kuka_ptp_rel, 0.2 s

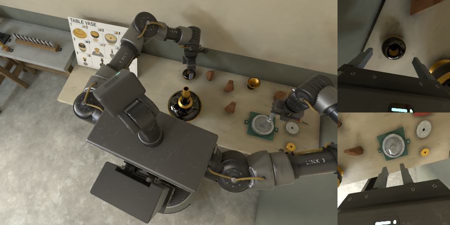R joints 122 61 -123 123 -78 9 144, 416 -415 217, 0 0 -100, 7 -100 0, 34. L joints 96 2 -124 72 -59 15 -78, 587 78 81, 0 0 -100, -88 -48 0, 110. Torso joints 746. Base. Camera -46 -128 1098, 30 19 -93, 41 -91 -5

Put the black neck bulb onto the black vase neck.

R: PTP_REL {A1 0.03, A2 0.03, A3 0.01, A4 0.06, A5 -0.02, A6 0.00, A7 0.03}
L: PTP_REL {A1 -0.34, A2 -0.10, A3 -0.10, A4 -0.20, A5 0.17, A6 -0.20, A7 -0.03}
